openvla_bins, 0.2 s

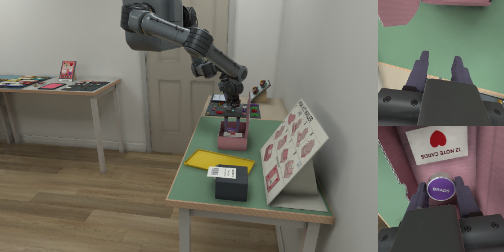R 214 15 1401, 0 93 37, 98 6 -17, 45. L 245 -138 1563, 31 93 18, -89 22 40, 40. Base. Camera 605, -1 -93 -37

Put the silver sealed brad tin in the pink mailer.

130 151 137 128 128 128 96 128 128 128 128 128 128 108 128 128 128
